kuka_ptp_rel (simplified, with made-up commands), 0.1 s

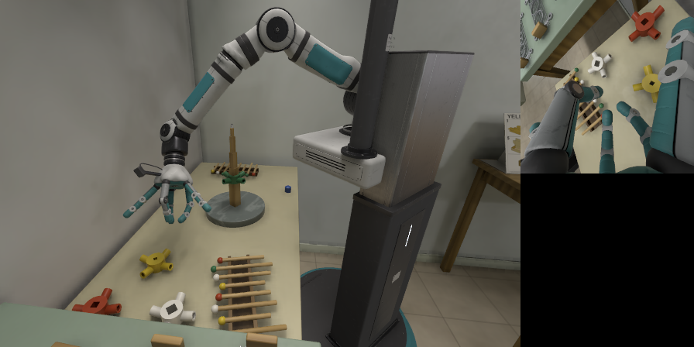R joints -62 52 86 52 54 67, 202 613 180, -55 31 -77, 57 -54 -62, 32, tips 0 -24 147, 113 -37 129, 14 19 147, -14 19 147, -112 -36 130. Torso joints 700. Base. Camera -415 747 576, 75 -52 -41, -57 -82 0

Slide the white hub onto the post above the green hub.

PTP_REL {A1 -2.63, A2 2.49, A3 -3.29, A4 -2.18, A5 -1.46, A6 2.37}
GRIP(31.6)
